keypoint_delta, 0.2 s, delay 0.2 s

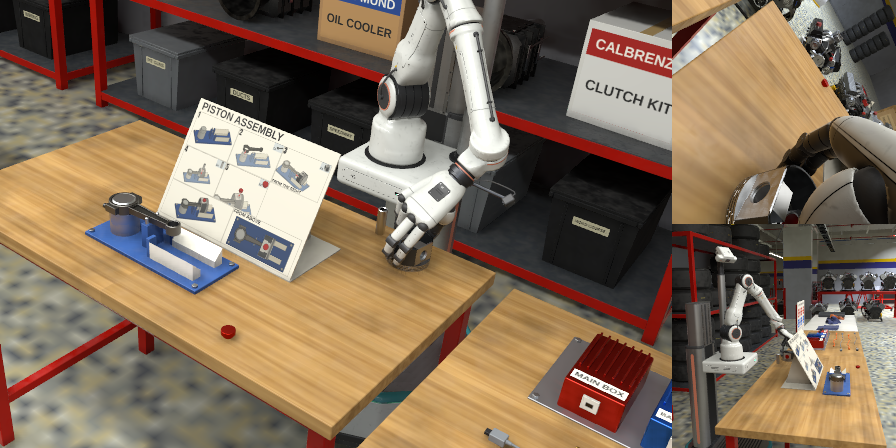R 265 971 1583, -25 94 24, -70 0 -71, 97, tips 22 7 177, 34 125 178, 9 125 178, -14 61 79, -31 59 73. Camera 1009, 5 50 86, 100 -9 0

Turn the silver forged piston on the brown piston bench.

R500499499502499505496499498t500499500i500502500m500502500r500500500l501499501
